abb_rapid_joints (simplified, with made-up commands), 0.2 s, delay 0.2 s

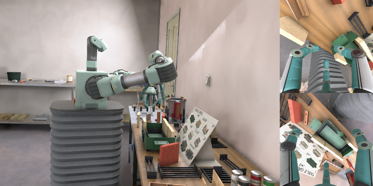R joints 109 36 -80 119 -110 125 133, 384 -139 311, 0 0 -100, 0 100 0, 142, tips 0 -82 147, 71 41 147, -71 41 147. L joints 96 54 -91 94 -107 110 -24, 487 287 190, -12 -23 -97, 87 -49 0, 47, tips 0 32 147, 27 -15 146, -27 -16 147. Torso joints 356. Base. Camera -82 -1471 517, 27 96 -12, 96 -26 4
T_ROB_R: MoveAbsJ [109.1,36.4,-80.0,119.3,-110.0,124.9,132.7], v10, fine, tool0;
T_ROB_R: g_MoveTo 142.1;
T_ROB_R: Set_thumb [0.0,-81.8,146.7];
T_ROB_R: Set_index [70.7,40.8,146.7];
T_ROB_R: Set_middle [-70.7,40.8,146.7];
T_ROB_L: MoveAbsJ [95.8,54.0,-91.1,93.7,-107.3,109.6,-24.3], v10, fine, tool0;
T_ROB_L: g_MoveTo 47.4;
T_ROB_L: Set_thumb [0.0,32.1,146.6];
T_ROB_L: Set_index [27.4,-15.5,146.4];
T_ROB_L: Set_middle [-27.2,-16.1,146.6];
Set_torso [355.7];
Set_base [0.0,0.0,0.0];

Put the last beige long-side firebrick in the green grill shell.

T_ROB_R: MoveAbsJ [109.1,36.7,-79.9,119.5,-110.0,124.9,132.6], v200, fine, tool0;
T_ROB_L: MoveAbsJ [95.8,53.9,-91.0,93.9,-107.3,109.7,-24.0], v300, fine, tool0;
T_ROB_L: Set_thumb [0.0,32.5,146.3];
T_ROB_L: Set_index [27.7,-15.5,146.4];
T_ROB_L: Set_middle [-26.9,-16.2,146.7];
Set_base [15.0,17.9,9.9];
